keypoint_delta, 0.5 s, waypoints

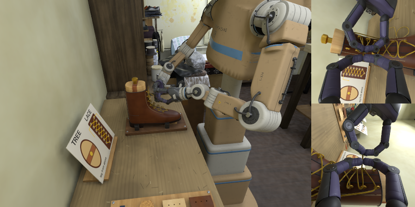R -23 438 803, -22 1 -98, -4 -100 0, 0, tips 0 -8 130, 0 6 131. L -18 437 794, -81 34 48, 48 85 23, 0, tips 0 8 131, 0 -6 132. Base. Camera 642, -2 51 86, 100 5 0

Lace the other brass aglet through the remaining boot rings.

R500500500t500505497i500492495 L500500500506511503494490497t500506500i500492499 B500500500
